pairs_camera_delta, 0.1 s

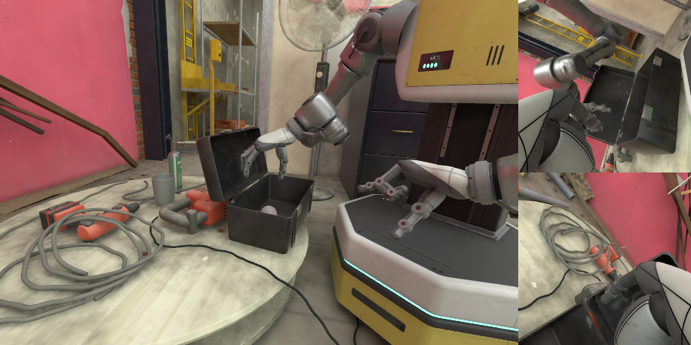R 13 4 710, -17 86 48, -99 -14 -9, 85, tips 10 0 134, 25 101 136, 7 102 135, -11 102 131. L 241 72 482, -66 64 40, 22 67 -71, 73, tips 9 10 133, 16 -111 135, 6 -47 81, -11 -43 71. Camera 579, 4 -96 -27

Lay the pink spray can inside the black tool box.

R: position x=-1 y=+1 z=+0 thumb thumb_x=+0 thumb_y=+0 thumb_z=+0 index index_x=+0 index_y=+0 index_z=+0 middle middle_x=+0 middle_y=+0 middle_z=+0 ring ring_x=+0 ring_y=+0 ring_z=+0 | L: grip=+1 thumb thumb_x=+0 thumb_y=+0 thumb_z=+0 index index_x=+0 index_y=-1 index_z=+0 middle middle_x=+0 middle_y=+0 middle_z=+0 ring ring_x=+0 ring_y=+0 ring_z=+0
